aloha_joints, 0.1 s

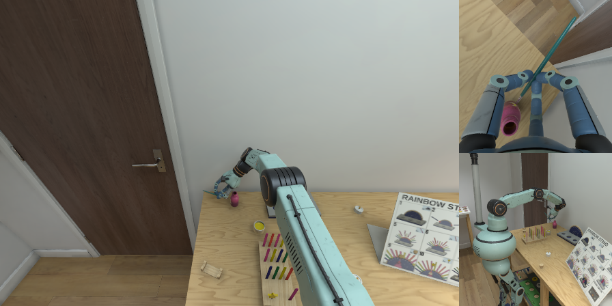R joints 7 70 45 42 73 -26, 672 72 100, -2 64 -77, 100 3 0, 4, tips 0 -12 147, 7 6 145, -6 6 145. Torso joints 317. Base. Head -15 35. Camera 54 187 787, 79 -22 -57, -27 -96 0
[0.128, 1.224, 0.781, 0.729, 1.280, -0.454, 0.03, 0.000, -0.012, 0.147, 0.007, 0.006, 0.145, -0.006, 0.006, 0.145, 0.317, 0.000, 0.000, 0.000, -0.270, 0.608]

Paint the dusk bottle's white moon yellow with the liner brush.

[0.127, 1.216, 0.792, 0.729, 1.277, -0.455, 0.00, 0.000, -0.004, 0.143, 0.001, 0.001, 0.141, -0.001, 0.001, 0.141, 0.317, 0.000, 0.000, 0.000, -0.270, 0.608]
